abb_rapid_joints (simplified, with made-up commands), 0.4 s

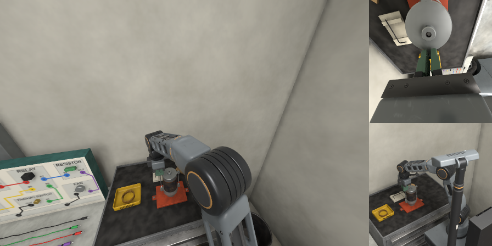R joints -20 16 97 0 67 -70, 476 153 183, 0 0 -100, -100 0 0, 7. Torso joints 575. Base. Camera 29 143 673, 86 -23 -46, -25 -97 0
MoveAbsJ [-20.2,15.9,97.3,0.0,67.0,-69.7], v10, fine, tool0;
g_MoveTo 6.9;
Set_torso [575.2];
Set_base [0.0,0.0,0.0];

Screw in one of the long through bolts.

MoveAbsJ [-20.2,15.3,97.8,0.0,67.2,-69.7], v10, fine, tool0;
g_MoveTo 0.0;
